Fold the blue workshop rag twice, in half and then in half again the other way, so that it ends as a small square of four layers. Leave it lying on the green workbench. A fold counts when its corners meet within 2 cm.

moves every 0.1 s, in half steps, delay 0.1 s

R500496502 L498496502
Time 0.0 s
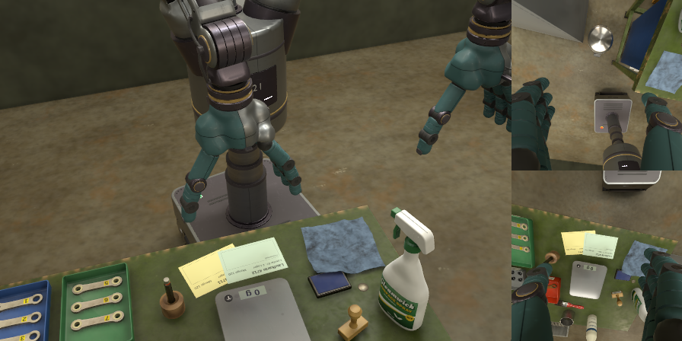C539 R483686461500600499590500544202t500381732i537616735m500616735r463616735e439545550 L618684508500600500410500456202t500620732i537383734m500383734r463383734e577553605

L500496502i500497499r500497499
Li500483493r500483493
Li500472487r500472487
Li500464478r500464478
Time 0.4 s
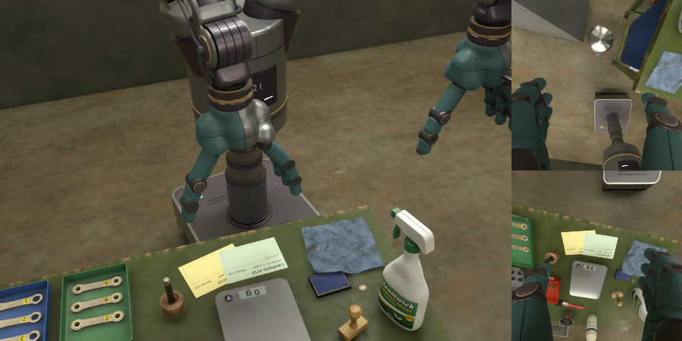C539 R484686461500600500590500544202t500381732i537616735m500616735r463616735e439545550 L618684508500600500410500455202t500620732i537366728m500383734r463366728e577553604

Li500474482r500474482
Li500481485r500481485
hold
hold
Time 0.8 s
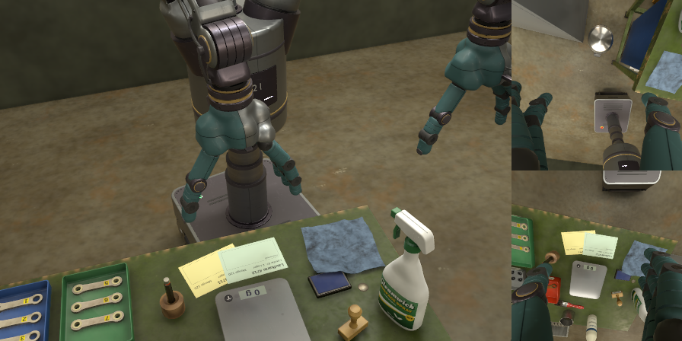C539 R484686461500600500590500544202t500381732i537616735m500616735r463616735e439545550 L618684508500600500410500455202t500620732i537339709m500383734r463339709e577553604

hold
Ri500504499r500504499
Ri500517493r500517493
Ri500527487r500527487
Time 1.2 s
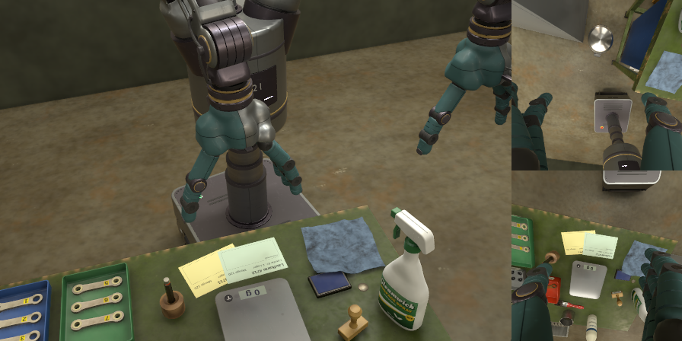C539 R484686461500600500590500544202t500381732i537623733m500616735r463623733e439545550 L618684508500600500410500455202t500619732i537336706m500383734r463336706e577553604

Ri500531483r500531483
Ri500522486r500522486
Ri500520485r500520485
Ri500513489r500513489
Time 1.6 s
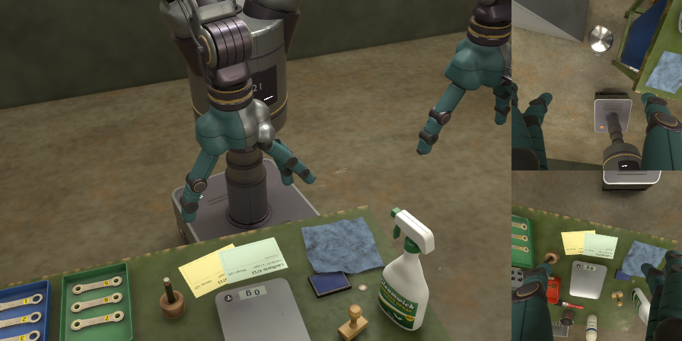C539 R484686461500600500590500544202t500381732i537656713m500616735r463656713e439545550 L618684508500600500410500455202t500619732i537336706m500383734r463336706e577553604

hold
Rt500501500 Lm500501500
R503500506500496500500t500506500m500494500 L494500501500496500500t500494500m500506500
R509504507500492498500t500511500m500489500 L485504496500492500500t500488500m500512500
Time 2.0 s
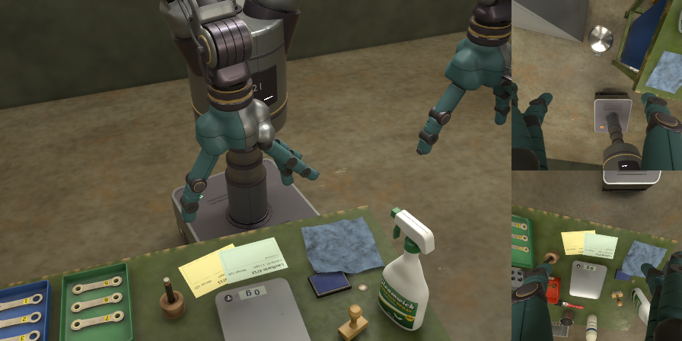C539 R484686461500600500589500545202t500383732i537659711m500614735r463659711e439545550 L617684508500600500411500455202t500618732i537336706m500386735r463336706e577553604

R518510509498484498500t500511500m500489500 L470512488500484502500t500489500m500512500
R524516513498474498500t500509499m500489499 L459520482500474502500t500491500m500511500
R533522515497468496500t500507499m500489499 L448526475501468504500t500493500m500511500
R537526517497466496500t500506500m500489500 L441528472501466504500t500494500m500511500
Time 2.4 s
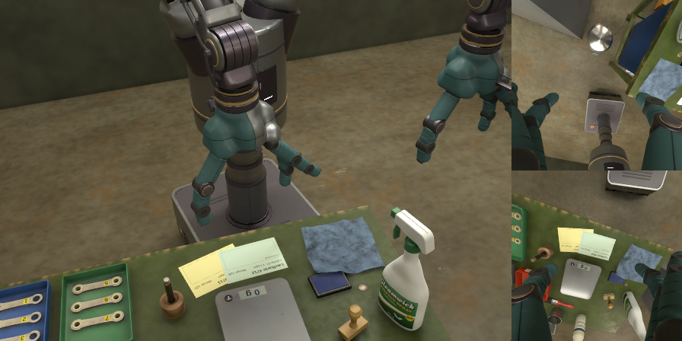C539 R488689463501600499582500557177t500395732i537659711m500600735r463659711e439545549 L611687505499600500418499443177t500605733i537336706m500400735r463336706e575555601

R537528519497464496500t500507500m500488500 L439530473501464504500t500494499m500511500
R539526518495462495500t500508500m500487500 L439532473501464504500t500493499m500511500
R537524519495464495500t500508500m500488500 L442530474501464504500t500492500m500511500
R537524519497464494500t500508500m500488500 L439528473499466504500t500491500m500511500
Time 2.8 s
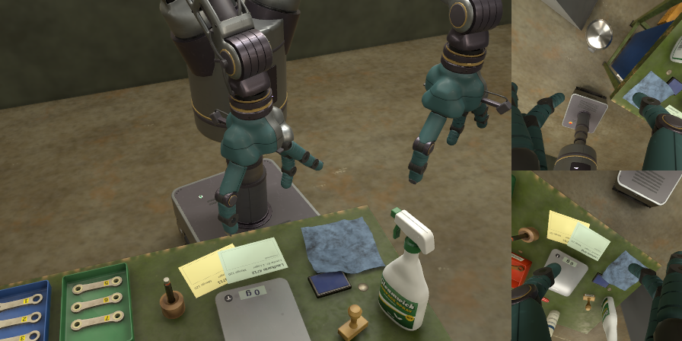C539 R496696466504600497564500577153t500403732i537659711m500584734r463659711e440548547 L599694499495600501436497423154t500597732i537336706m500414735r463336706e569559595

R539526518497464494500t500508500m500488500 L439530473498466502500t500491500m500512500
R539528516497464494500t500509500m500488500 L439530471499464504500t500491500m500512500
R539528516497464494500t500510500m500488500 L439532473501464504500t500491500m500512500
R539530514497464496500t500510499m500488500 L443530472501464504500t500490500m500512500
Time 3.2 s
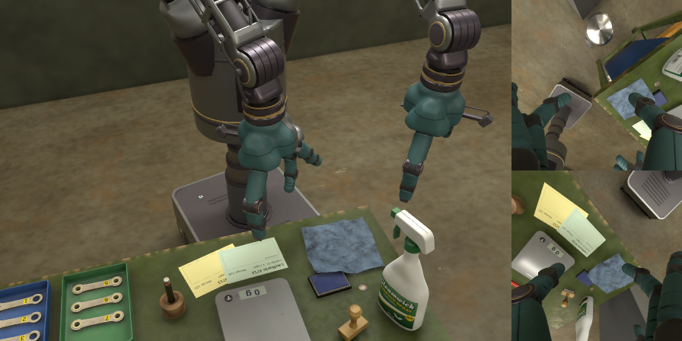C539 R504702469507600497541500591129t500413732i537659711m500569734r463659711e440551545 L586701492492600500460496409130t500587732i537336706m500429735r463336706e562562589

R541530514497464494500t500510499m500488500 L441534472499466504500t500490500m500512500
R542532512497464494500t500511500m500488500 L443534472499464504500t500490500m500512500
R540532508497464494500t500511500m500488500 L447536473499464504500t500490500m500512500
R541536506497464494500t500510500m500488500 L449538471499464504500t500490500m500512500
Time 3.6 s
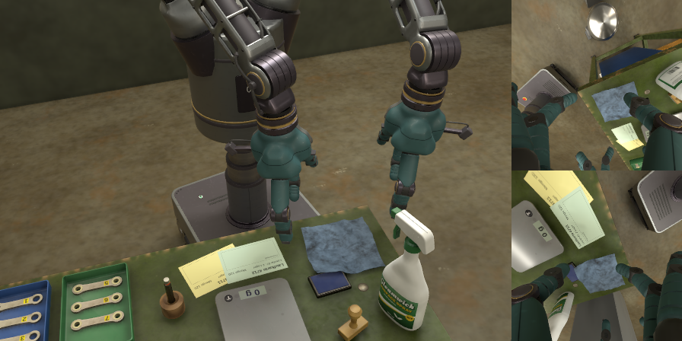C539 R512709471510599498515500599102t500425732i537659711m500555734r463659711e441556541 L574709486489599498486497401104t500576732i537336706m500444735r463336706e555567583

R542538500497464494500t500512500m500488500 L453542471499466504500t500490500m500512500e481546468
R544540497497466494500t500512500m500488500 L455544470501466504500t500489500m500512500e477550469
R538538496497470496500t500512500m500488500 L466540475498470502500t500488500m500513500e469544470
R530530496497478496500t500512500m500495500 L475530482498478502500t500488500m500511500e462538473
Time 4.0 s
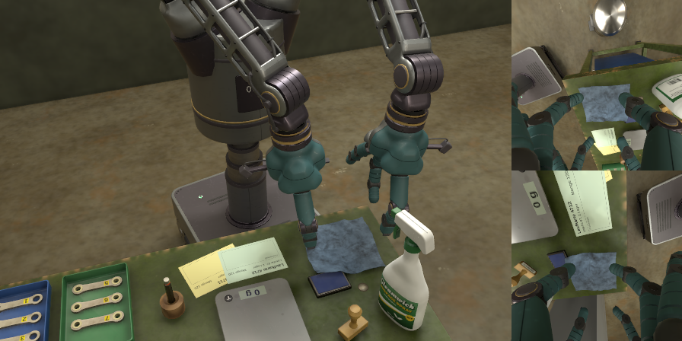C539 R521718470513599500489501599073t500438732i537659711m500540735r463659711e443565535 L564718479487599496512498401077t500564732i537336706m500459735r463336706e550575577

R518514497497488496500t500512500m500495500 L485516492498488502500t500488500m500506500e473528482
R508502501497496496500t500512500m500496500 L494502499498496500500t500488500m500503500
Rt500512500 Lt500487500
Rt500512500 Lt500487500
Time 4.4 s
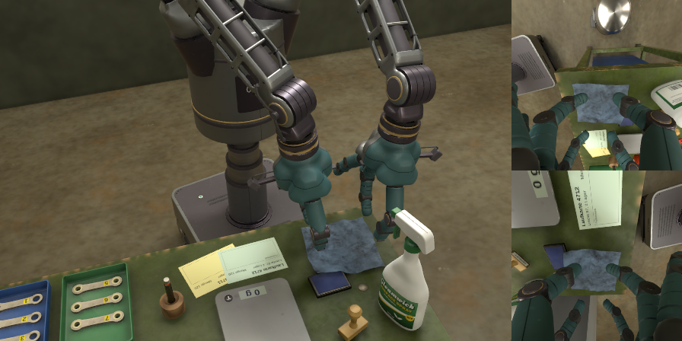C539 R524722469514599501481502598050t500454732i537659711m500532734r463659711e445570532 L562722477487599495520497402052t500548732i537336706m500468735r463336706e543578574

Rt500512500 Lt500487500
Rt500504499i500503497m500491498r500503497 Lt500497499i500501502m500506498r500501502
Rt500501500i500505495m500500501r500505495 Lt500492497i500507506m500516495r500507506
R501494504t500502500i500505495m500499500r500505495 L503494504t500498500i500500501m500501500r500500501
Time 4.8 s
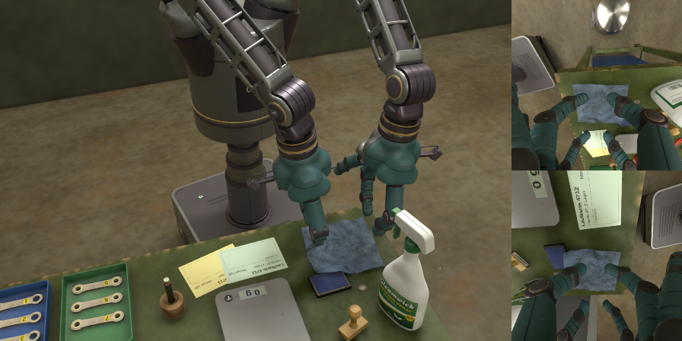C539 R524722469514599500481503598037t500463731i537658712m500528734r463658712e445570532 L562722477487599494519497402039t500538732i537336707m500471734r463336707e544578574

R501492506i500506494m500504501r500506494 Lt500493499i500503503m500503499r500503503
Rt500503500 L503494506t500499501i500496497m500491503r500496497
hold
Ri500507494 L501496504
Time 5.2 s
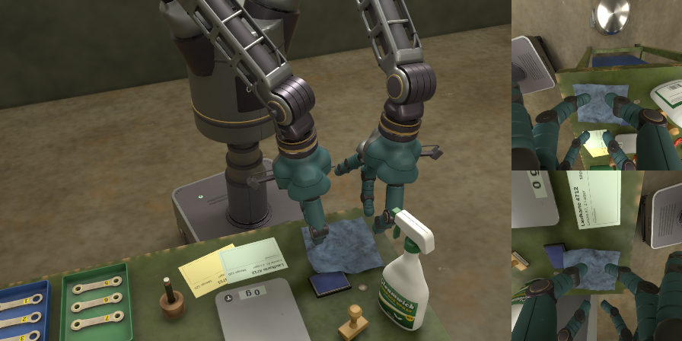C539 R524721470515599500481503598038t500465732i537657713m500531735r463658713e444570532 L562721477487599494519497402033t500533731i537337708m500472734r463337708e544578574

R502500500m500501500r500507494 L498500500t500503500m500496500
R501512494 L497512496t500502500i500499499r500499499
R500526488 L496526488
R499542480500502500500 L495542482500502500500
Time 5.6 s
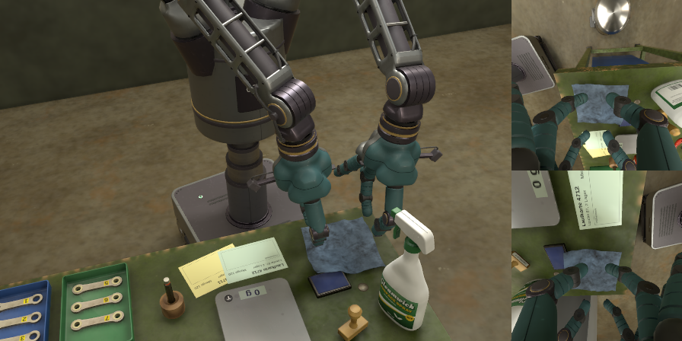C539 R524724468514599500481502598038t500466731i537664707m500532735r463664707e445573531 L561724476487599495519497402041t500536732i537337708m500467734r463337708e544581573

R499548480 L493548483i500498498r500498498
R498540488498502500500 L495540491
R500526498 L498524498
R503514504 L501516504
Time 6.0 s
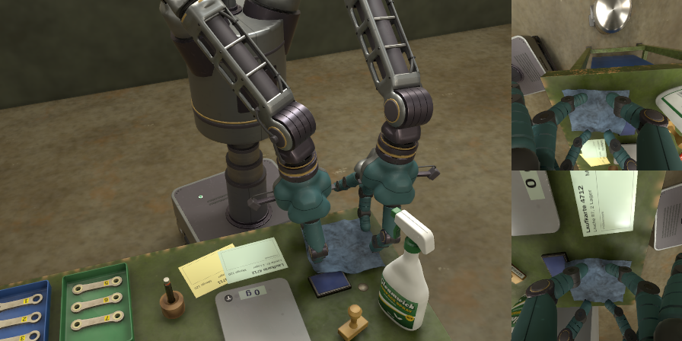C539 R524733465514599501482502598038t500466731i537664707m500532735r463664707e447580528 L560733473487599496518498402041t500536732i537338709m500467734r463338709e543589570

R501512504 L501512504
L500508502
Lm500499501
hold
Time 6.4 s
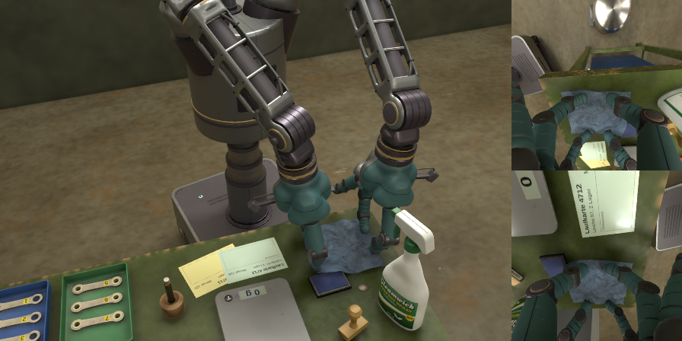C539 R524734465514599500482502598037t500466731i537664707m500531734r463664707e447581528 L560734473487599495518498402040t500536732i537338709m500467734r463338709e543590570

R500504502m500501501
Rm500501501 L501506504
R500506502 L501508504m500499502
R500508502t500502501m500498501 Lt500498500i500498498m500501501r500498498
Rt500504501m500496501 Lt500496500m500503501
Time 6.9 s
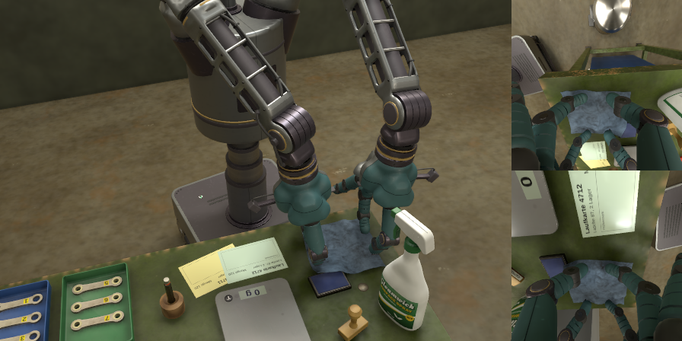C539 R524734465514599500482502598038t500466731i537664707m500532734r463664707e447581528 L560734473487599495518498402041t500536732i537338709m500467734r463338709e543591570

Rt500504500 Lt500496500m500504500
Rt500506500m500496501 Lt500496500
Rt500506499m500495500 Lt500496500
Rt500506500 Lt500496501m500503501
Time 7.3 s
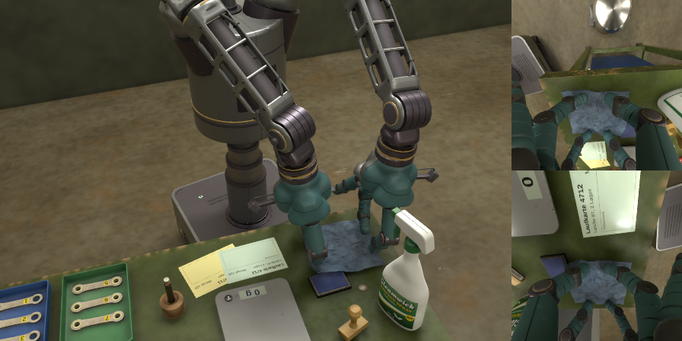C539 R524734465514599500482503598028t500471732i537664707m500527734r463664707e448581528 L560734473487599495519498402034t500531732i537339710m500469734r463339710e544591569

Rt500505500m500496500 Lt500496500m500503501
Rt500505500m500496501 L501508504t500495500m500503501
Rt500505500m500496501 Lt500495500m500504501
Rt500506500m500496501 Lt500495500m500504500
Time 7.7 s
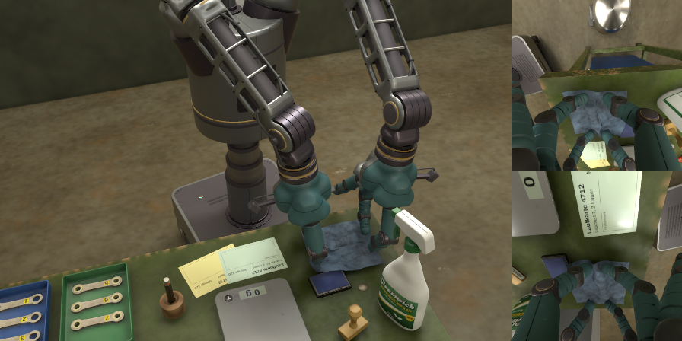C539 R524734464514599499482503598020t500474732i537664707m500523734r463664707e448581528 L560734473487599495519498402029t500527732i537339710m500470734r463339710e544591570

Rt500505500m500496501 Lt500495500m500505500
Rt500506500m500496500 Lt500495500m500505500
Rt500506500m500495500 Lt500495500
Rt500506499m500495500 Lt500495500m500504501
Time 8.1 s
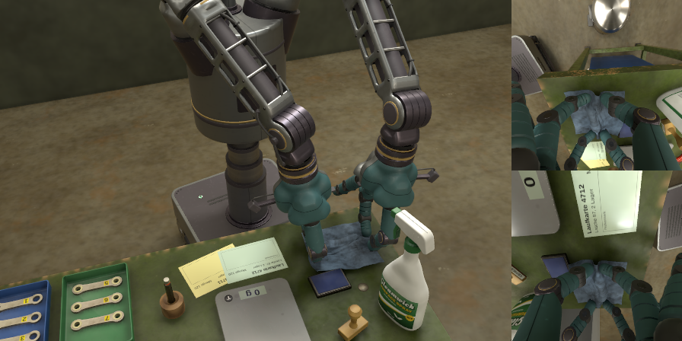C539 R524734464514599499482504598010t500479732i537664707m500517734r463664707e448580528 L561734472487599494519497402019t500523732i537339710m500475734r463339710e544591570

Rt500506499m500496500 Lt500495500m500504501
Rt500506499m500495500 Lt500495500m500504501
Rm500496500 Lt500495500m500505500
Rt500505500m500496500 Lt500495500m500505500
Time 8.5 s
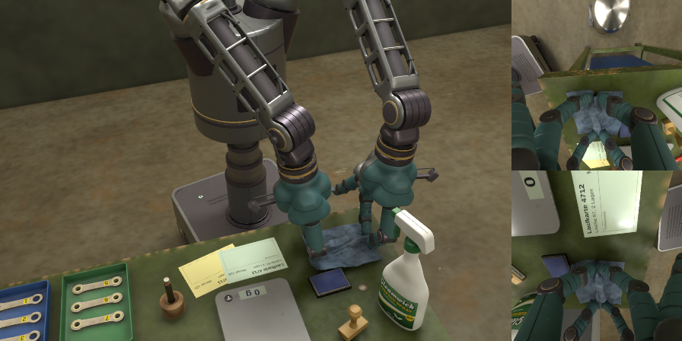C539 R524734464514599498482504598001t500483732i537664707m500512734r463664707e448580528 L560734473487599494519497402008t500517732i537339710m500480734r463339710e543590570

Rm500495500 Lt500495500m500505500
Rt500502500m500499500 Lt500495500m500504500
Rt500510496i500497502m500485494r500497502 Lt500495500m500505500
Rt500519491i500493506m500473486r500493506 Lt500494500m500505500
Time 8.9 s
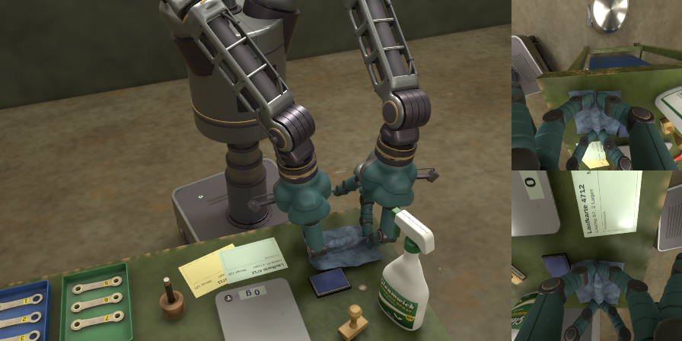C539 R524734464514599499482504598000t500483733i537663708m500511735r463663708e448580528 L561734472487599493518496402001t500514733i537339710m500485735r463339710e543590570

Rt500526487i500490508m500464480r500490508 Lt500497499m500506500
Rt500525488i500490508r500490508 Lt500492497i500498498m500509496r500498498
Ri500490508m500464481r500490508 Lt500483492i500502501m500523489r500502501
Ri500490507r500490507 Lt500475488i500506505m500534482r500506505
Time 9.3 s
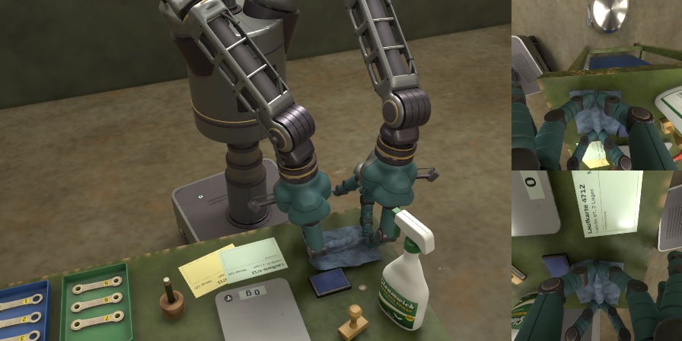C539 R524734464514599498482504598000t500484732i537651717m500511735r463651717e448580528 L561734472487599493519496402000t500514733i537342712m500486735r463342712e543590570

Ri500489507r500489507 Lt500473487i500509507m500537481r500509507
Ri500489507r500489507 Li500507506r500507506
Ri500489506r500489506 Li500506504r500506504
Ri500489506r500490506 Li500504503r500504502
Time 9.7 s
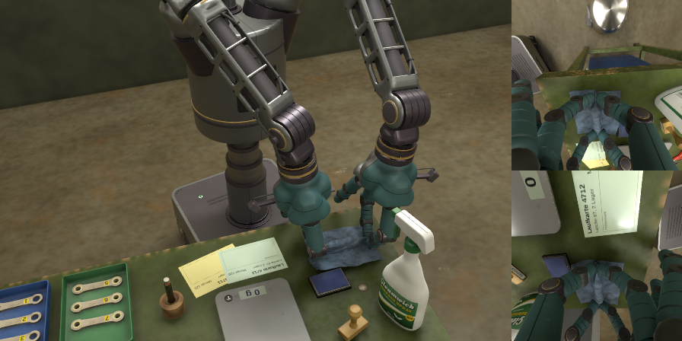C539 R524734464514599498482504598000t500484732i537637726m500511735r463637726e448580528 L561734472487599493518496402000t500513733i537355722m500486735r463355722e543589570

Ri500492504r500492504 Li500506504r500506504
R499506508i500492504r500493503 L500506510r500508505
R499494508 L500494510i500503502r500508505
R499478508i500495502r500496502 L500480510i500502501r500504502
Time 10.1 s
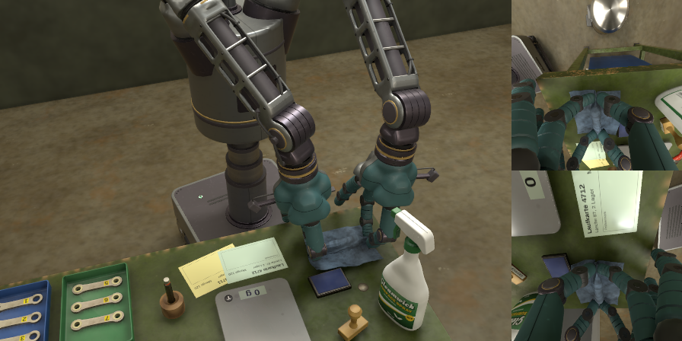C539 R524734464514599499482504598000t500484732i537629731m500511735r463628731e448580528 L561734472487599493518496402000t500513733i537360725m500486735r463362726e543589570

R501464506r500497501 L501466506r500503501
R501460504 L501460504t500477489i500502501m500533484r500503501
R501474506t500520491i500497501m500471486r500497501 L501474504t500482492i500505503m500526488r500507503
Rt500516493i500497501m500477489r500497501 Lt500486494i500506503m500518492r500508504
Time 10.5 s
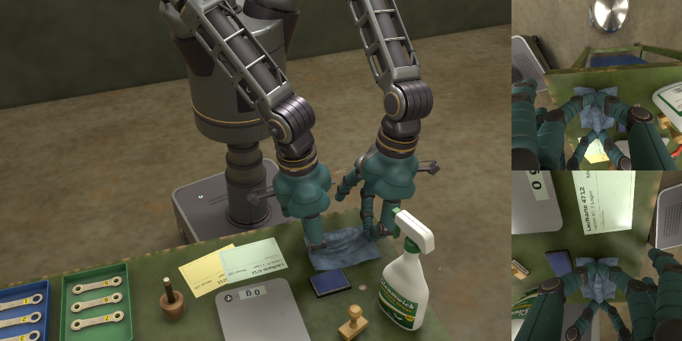C539 R524729465514599499482503598000t500484732i537624732m500511735r463624732e446577529 L560728473487599494519497402000t500513733i537362726m500486735r463367729e543586571

Rt500512495m500482492 L500498502t500485494i500504502m500520492r500507503
Ri500499500r500499500 Lt500486494i500502501m500518492r500505502
Ri500501500r500501500 Li500502501r500503501
hold
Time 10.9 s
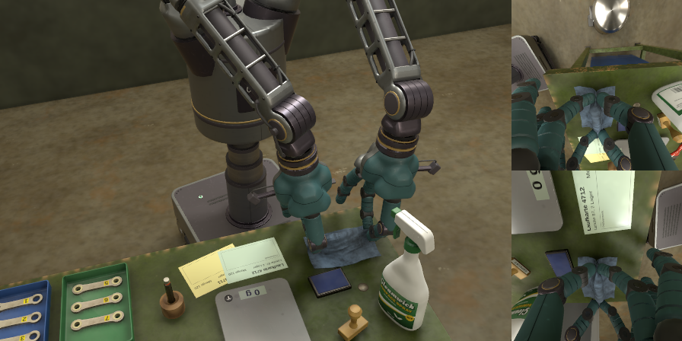C539 R524729465514599500482503598000t500483732i537621733m500511735r463622733e446577529 L560728473487599495519497402000t500513733i537367729m500486735r463376732e543586571

Ri500502499
R501496504r500501500 L501496504i500501500
Li500501500
Li500502500
Li500503501
L501496504i500504502
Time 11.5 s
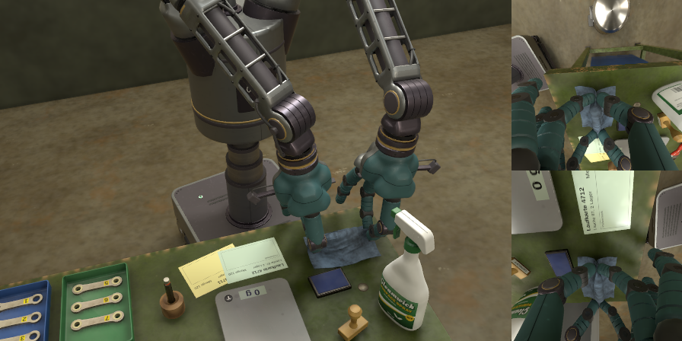C539 R524728465514599500482503598000t500483732i537624732m500511735r463624733e446576529 L560728473487599495519497402000t500513733i537372731m500486735r463376733e543585571

R501486504496500499500 L501486506496500499500i500504502
R501472506490498498500 L499472506488498498500e485464510
R499450508479494495500t500514494m500481491 L498448510479496495500t500485494m500520492e476428526
R498432510471492494500t500516493m500477489e501416546 L498430514471492494500t500483492i500501500m500524489e468404541
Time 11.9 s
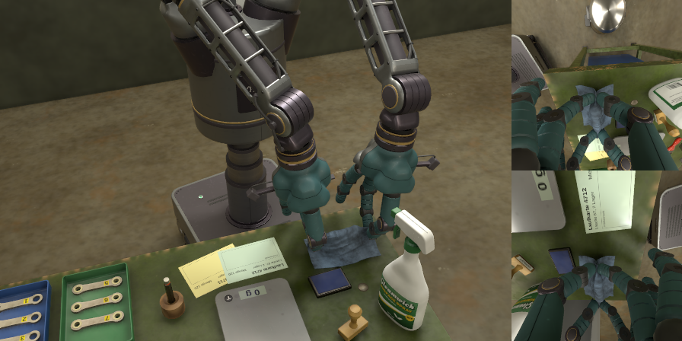C539 R524725465516599495481508598000t500483732i537624732m500511735r463624733e445573531 L560725473488599489519492402000t500513733i537375732m500486735r463376733e542581573

R496420511465492493500t500518492m500474487 L499418518467492493500t500480491m500527487e473394553
R498418512465492493500t500521491m500470486 L501418518466490491500t500478490m500530485e491398560
R496454517475492496500t500523489m500467483 L499452520475492494500t500476488m500534483e505436544
R497504521t500521490m500469484r500499500 L495504523490496498500t500479490m500530486e510486513
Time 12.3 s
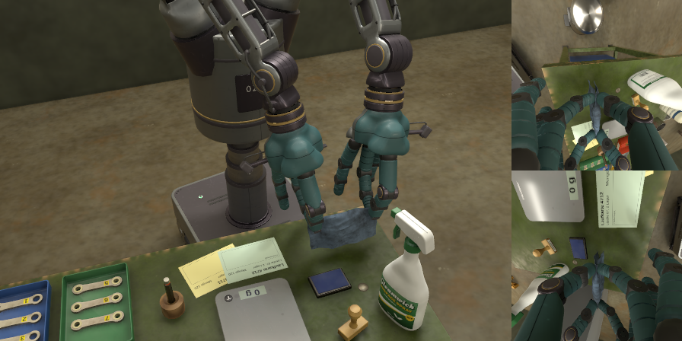C539 R523710466522593473477532592000t500484732i537624732m500511735r463624733e445553544 L560710475495593465524467409000t500513733i537376732m500486735r463376733e538557585

R493546523498498502500t500518492i500499501m500474487r500498500 L496546525t500481491i500501500m500527487r500501500
R494556525498500502500t500521491m500471486r500499500 L496554525502500500500t500479490m500530485
R492544529496500501500t500518492m500474487 L492542529498500500500t500484493i500503501m500523490r500502501
R493530537492500499500t500521491m500470486r500501500 L491530536494500499500t500483493i500501500m500524490r500501500
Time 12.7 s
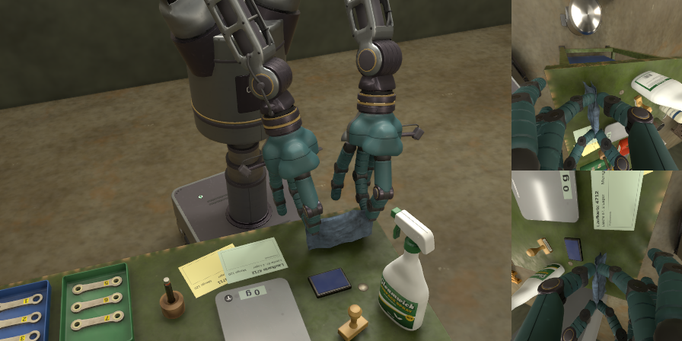C539 R522719470523593470476535590000t500484732i537623733m500511735r463622733e452550547 L559718479496593463525465410000t500513733i537377733m500486735r463377733e540555587

R491526536490500500500t500524489i500501499m500466482 L491524536492500499500t500480491i500499500m500529487r500499500
R495528535492500499500t500525488m500464481 L494522529490500498500t500477489m500532484r500498499
R496520527490502500500 L498518525490500498500t500475488m500535482
R493516521490502500500r500501500 L495516521490500500500t500474487m500537481
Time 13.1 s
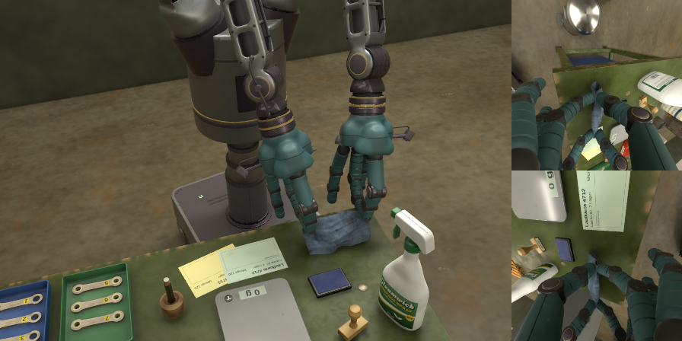C539 R521725477526590465476541588000t500484732i537624732m500511735r463623733e469548554 L558723485498590456524458413000t500513733i537377733m500486735r463377733e547555589

R495510521488500500500 L493512523490502500500
R492516526486502500500 L494514527488502498500i500499500
R491520534480502499500 L489520536483500496500
R490520540477502497500 L490522542479500497500
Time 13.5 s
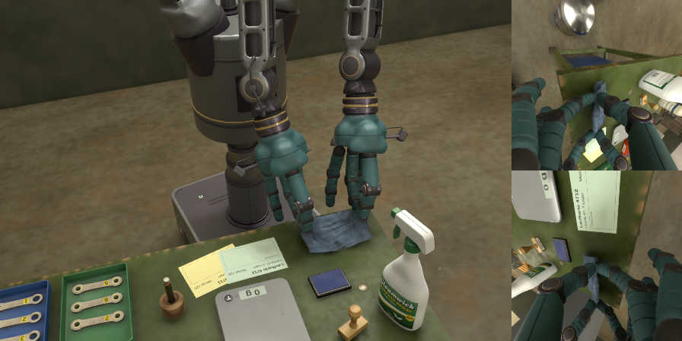C539 R520728481528586457478549584000t500484732i537624732m500511735r463625733e492551565 L556727490501586449523450416000t500513733i537376732m500486735r463376732e560556592

R490516540477500497500 L490516542479500497500
R487512536482502499500 L491508536482502499500
R487512532486502500500 L487508532486502500500
R490508526490502500500 L490506526490502500500
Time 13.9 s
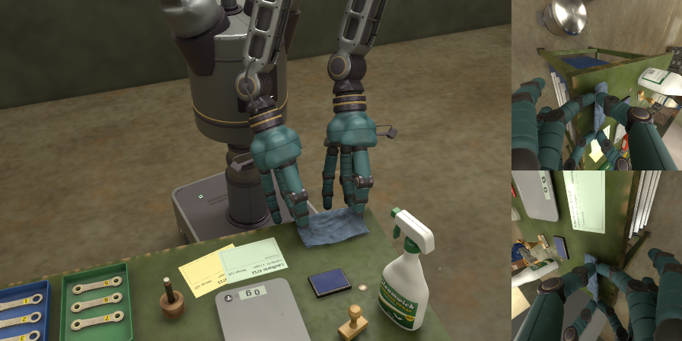C539 R518730487530578446480561577000t500484732i537624732m500511734r463624733e515562579 L555730497504578438521438424000t500513733i537375732m500486735r463376732e578564597

R494506515494500501500
Rt500523489m500466482r500499500
R498500502t500519492i500497502m500474487r500497501
Rt500513495i500495502m500481492r500496501 Lt500478490i500502500m500531485r500501501
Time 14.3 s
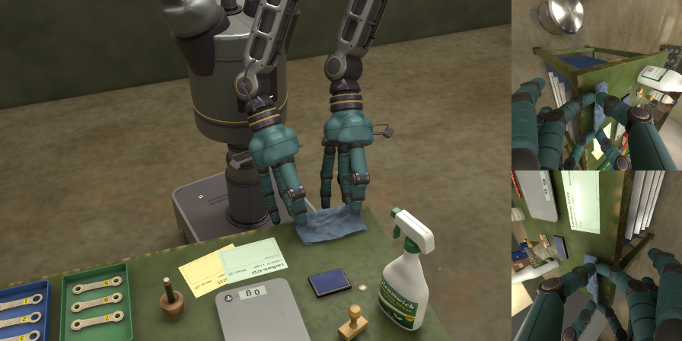C539 R517732490530576443480564574000t500484732i537624732m500511734r463624733e522567583 L554731499503576435520436426000t500513733i537375733m500486735r463376732e584567598

Ri500497501m500482493r500498501 Lt500483493i500505502m500524490r500505502
Ri500501500r500501500 Lt500487494i500504501m500519492r500504502
R496500501i500503499r500502499 L496498501i500501500r500501500
R494500501t500513495r500502499 Li500498499r500498499
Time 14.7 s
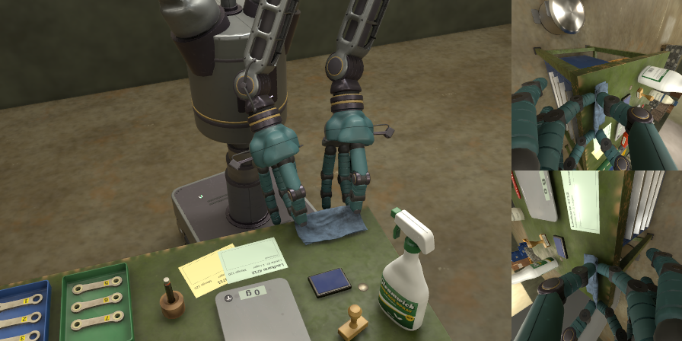C539 R517732490530576443480564575000t500483733i537622733m500511735r463622734e522567583 L554731499503576435520436426000t500513733i537380734m500485735r463380734e584567599

Ri500501499 Li500497499r500497499
hold
Li500498499r500498499
Ri500501500m500483492r500501499 Lm500519492
R500496500t500508496i500510496m500488494r500510495 L500496500t500492496i500490495m500513494r500490495
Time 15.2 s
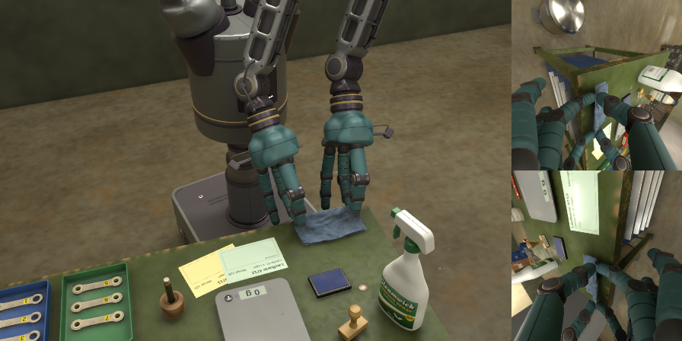C539 R517732490530576443480563575000t500483733i537623732m500511735r463623733e522567583 L553731499503576435520436426000t500513733i537377732m500485735r463377733e584567598

R500494498t500499498i500522488m500501498r500525486 L500494498t500503498i500474486m500502497r500478488
R499492496t500492499i500529483m500510499r500526485 L499492496t500511499i500475486m500493499r500466479
R499490496t500491500i500526483m500512500r500521486 L499490496t500512500i500474483m500492500r500477485
R501492496i500519486r500518487 L499492496t500510500i500482486m500492501r500482487
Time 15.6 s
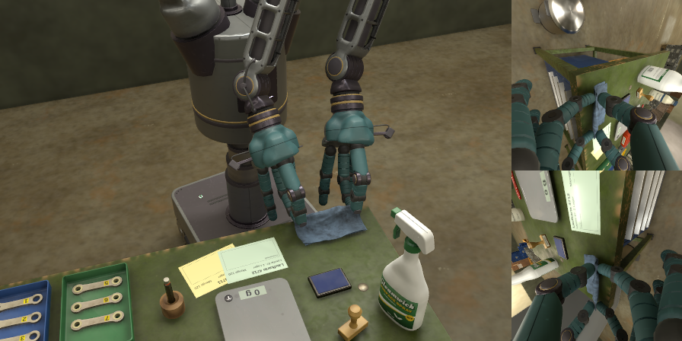C539 R517731489530577443480563575008t500480731i537650718m500516733r463648719e521567583 L554730498503576435520436426008t500519732i537351719m500482734r463348716e584567598

R502492498t500497500i500510491m500503501r500513489 L500492498t500503500m500498501
R497486507t500496500m500504500 L497486507t500504500i500495496m500496500r500494495
R495476519t500497500m500502500r500503497 L497476519i500494494m500497500
R498468525504510497500t500492500m500508500 L508466529504500501500t500508500i500497497m500492500
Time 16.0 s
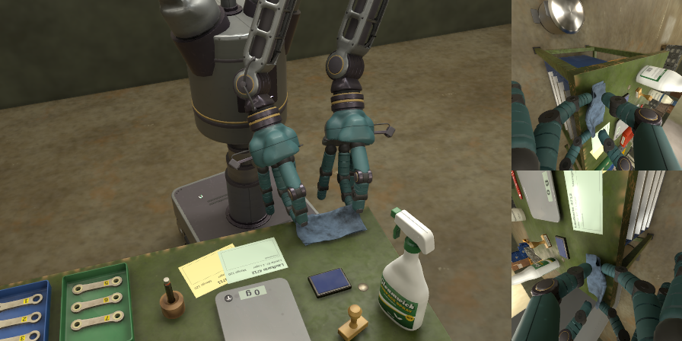C539 R517730489530577443480563575022t500474732i537663707m500524734r463658712e521566583 L554729498503576435520436426022t500526732i537338709m500476734r463336707e583566599

R505466521508520497500t500493500m500507500r500506494 L529462530511500504500t500508500i500499499m500493500e486450528
R513470508512528496500t500494500r500505495 L562462521521500505500t500506500e468436529
R520476497516532496500r500506495 L585464512529500508500e446434518
R521480491518534495500m500501500r500504496 L598462506534500509500m500499500
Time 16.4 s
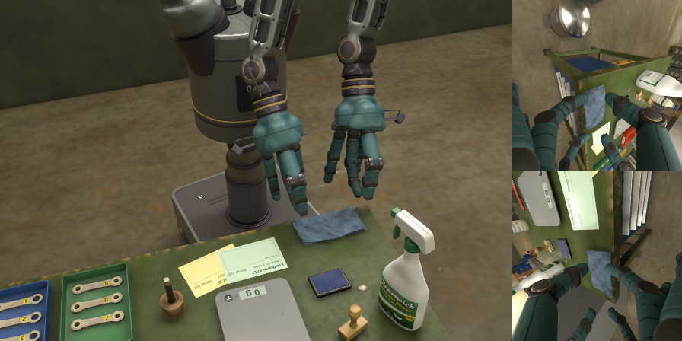C539 R518724492524579444493559580036t500466732i537664706m500531734r463660711e518557588 L562722504501582443522444420037t500534732i537336707m500469734r463336707e581556605

R521478491516534496500r500504496 L598458504534500509500
R519480491516534496500r500501499 L598458504533498507500
R521482493516532496500 L598458504531498505500
R521484491516532496500 L600460503533498503500
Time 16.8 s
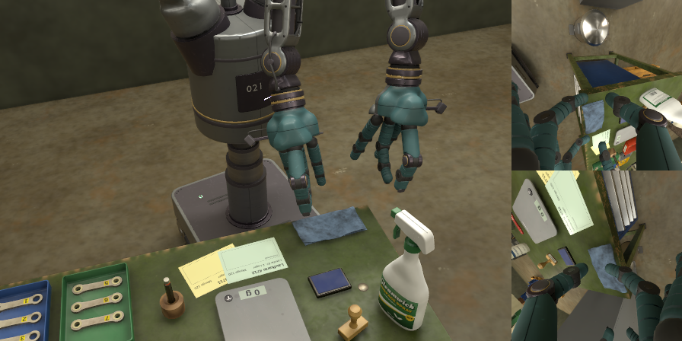C539 R522721490513585449516549586038t500466732i537664706m500532734r463665706e511549589 L582716506493593463525466409038t500534732i537336707m500468734r463336707e568547605

R521488491516532496500 L600464505533500503500
R519488491516532496500 L594464504531500503500e495552452
R519490491515532494500 L584470506527500502500e512558458
R519492491513532494500 L564476507520498501500
